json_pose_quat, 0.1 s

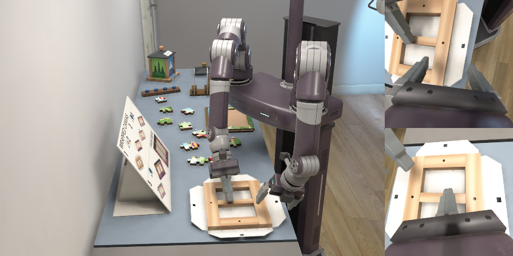R 410 179 836, 26 59 -76, 92 -40 0, 0. L 331 308 855, -5 -51 -86, -79 54 -28, 94. Base. Camera 1219 1126 1692, -52 -74 -43, -81 59 -3
{"right": {"position": [0.410, 0.179, 0.836], "rotation": [0.188, -0.786, -0.514, -0.288], "gripper": 0.000}, "left": {"position": [0.331, 0.308, 0.855], "rotation": [0.138, 0.423, -0.866, 0.228], "gripper": 0.094}, "base": [0.000, 0.000, 0.000]}

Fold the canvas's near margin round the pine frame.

{"right": {"position": [0.408, 0.178, 0.826], "rotation": [0.186, -0.788, -0.514, -0.283]}, "left": {"position": [0.332, 0.308, 0.855], "rotation": [0.139, 0.423, -0.866, 0.228]}}
